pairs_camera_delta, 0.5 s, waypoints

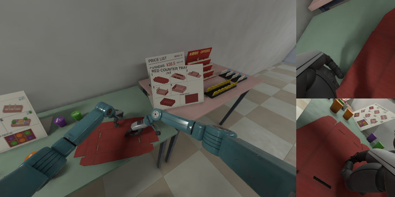R -81 235 643, -19 76 62, -98 -13 -14, 0, tips 33 78 94, 27 111 121, 5 40 64. L -202 171 705, -2 85 52, -16 51 -84, 28, tips 16 -17 106, 16 -77 108, 6 -44 74. Base. Camera 1388, 0 -77 -64

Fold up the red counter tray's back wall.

R: position x=+10 y=+19 z=+17 rotation rx=+0.4 ry=+4.4 rz=-4.3 thumb thumb_x=+1 thumb_y=+1 thumb_z=+0 index index_x=-4 index_y=-35 index_z=+5 middle middle_x=+0 middle_y=+0 middle_z=+0 | L: position x=+2 y=+11 z=-8 rotation rx=-0.2 ry=+0.0 rz=+0.0 thumb thumb_x=+0 thumb_y=+1 thumb_z=+0 index index_x=+0 index_y=+0 index_z=+0 middle middle_x=+0 middle_y=+0 middle_z=-1
